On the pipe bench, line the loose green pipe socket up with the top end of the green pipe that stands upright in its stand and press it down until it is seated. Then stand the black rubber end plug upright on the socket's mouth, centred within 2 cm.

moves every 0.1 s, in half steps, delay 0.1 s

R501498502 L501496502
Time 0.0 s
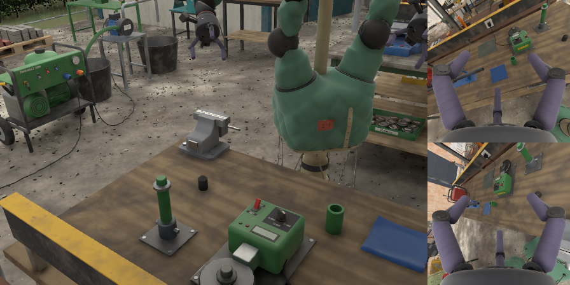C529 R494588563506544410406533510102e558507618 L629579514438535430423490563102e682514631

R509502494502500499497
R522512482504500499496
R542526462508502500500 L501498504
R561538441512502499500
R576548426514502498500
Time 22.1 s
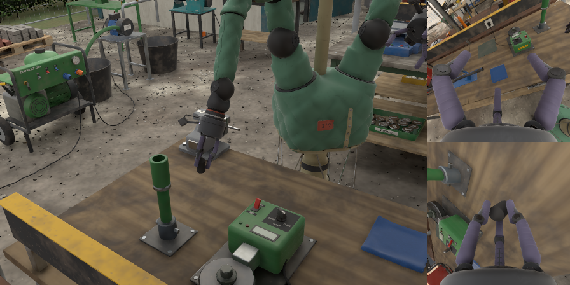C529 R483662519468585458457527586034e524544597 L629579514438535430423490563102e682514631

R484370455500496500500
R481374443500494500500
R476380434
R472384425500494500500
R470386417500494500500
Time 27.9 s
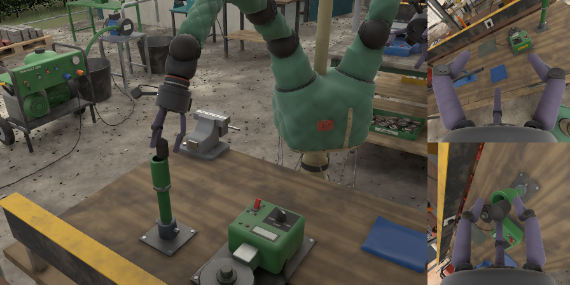C529 R463618467472585456451527583059e513537570 L629579514438535430423490563102e682514632

R521428532
R528414542500500500508
R535414553
R542424565500500500513
R543440567
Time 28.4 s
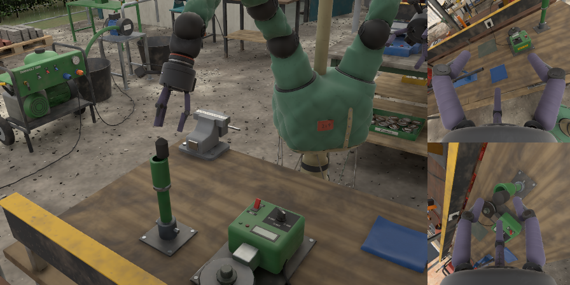C529 R466605473472585456451527583060e516529578 L629579514438535430423490563102e682514632

R540454564500500500503
R535468553
R525476541
R517484526
hold
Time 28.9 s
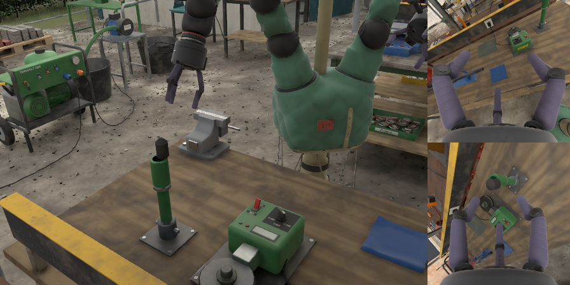C529 R474596484472585456451527583074e520520590 L629579514438535430423490563102e682514631

hold
hold
hold
hold
hold
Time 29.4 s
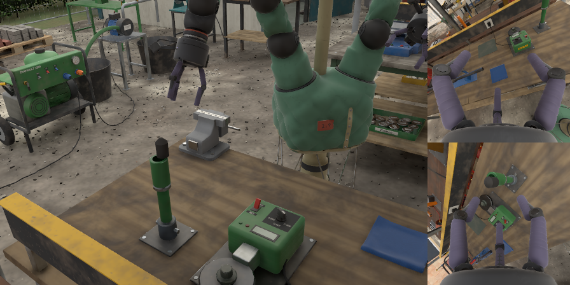C529 R475595486472585456451527583074e521519592 L629579514438535430423490563102e682514631

hold
hold
hold
hold
hold
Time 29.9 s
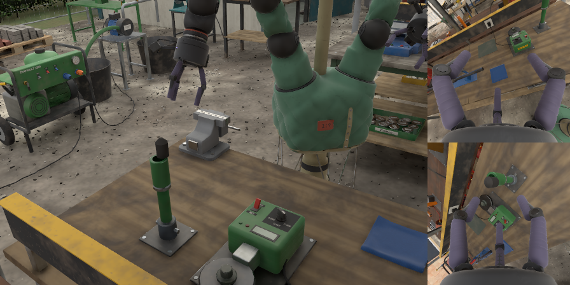C529 R475595486472585456451527583074e521519592 L629579514438535430423490563102e682514631

done
